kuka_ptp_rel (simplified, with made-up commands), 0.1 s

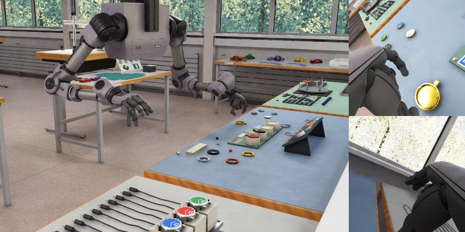R joints -42 22 135 -25 -22 55, 363 -300 190, 61 13 -78, 79 -16 59, 96, tips 15 -12 123, 26 105 124, 5 106 125, -16 106 122, -40 102 103. L joints -22 26 117 -13 -100 98, 282 478 53, 0 0 -100, 2 -100 0, 35, tips 15 -12 113, 24 -81 114, 5 -44 74, -11 -40 66, -27 -38 59. Torso joints 547. Base. Camera 1444 -1272 563, -66 71 -24, 73 68 1

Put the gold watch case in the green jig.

R: PTP_REL {A1 0.03, A2 -0.27, A3 0.08, A4 0.34, A5 -0.01, A6 -0.55}
L: PTP_REL {A1 0.68, A2 -1.14, A3 -2.41, A4 -0.98, A5 1.90, A6 -0.21}
L: GRIP(35.2)
